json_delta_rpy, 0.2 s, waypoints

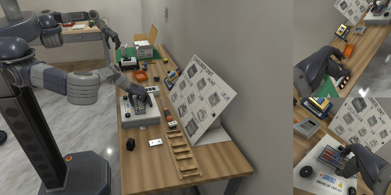R 515 -98 79, 3 1 -100, 100 0 3, 49, tips 15 10 124, 23 74 125, 6 74 124, -10 43 56, -22 42 51. L 402 405 226, 0 0 -100, -90 43 0, 37, tips 15 -21 124, 24 -72 126, 6 -73 125, -10 -40 66, -21 -39 59. Base. Camera 441 -902 656, 12 82 -56, 99 -16 -4

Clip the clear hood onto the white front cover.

{"right": {"position": {"x": -0.4, "y": 0.3, "z": 3.5}, "rotation": {"roll": 0.0, "pitch": -0.1, "yaw": 0.1}, "grip": 0.35, "thumb": {"thumb_x": 4.0, "thumb_y": 43.8, "thumb_z": -11.9}, "index": {"index_x": -1.7, "index_y": -19.9, "index_z": -4.8}, "middle": {"middle_x": -0.2, "middle_y": -19.0, "middle_z": -5.6}, "ring": {"ring_x": -0.2, "ring_y": -0.6, "ring_z": -0.2}, "little": {"little_x": 0.7, "little_y": -0.8, "little_z": 0.7}}, "left": {"position": {"x": 1.3, "y": -0.1, "z": 0.1}, "thumb": {"thumb_x": 0.2, "thumb_y": -0.3, "thumb_z": 0.0}, "index": {"index_x": 0.0, "index_y": -0.1, "index_z": 0.0}, "middle": {"middle_x": -0.3, "middle_y": -0.6, "middle_z": -0.4}, "ring": {"ring_x": 0.0, "ring_y": 0.0, "ring_z": 0.1}, "little": {"little_x": 0.3, "little_y": -0.2, "little_z": 0.5}}}
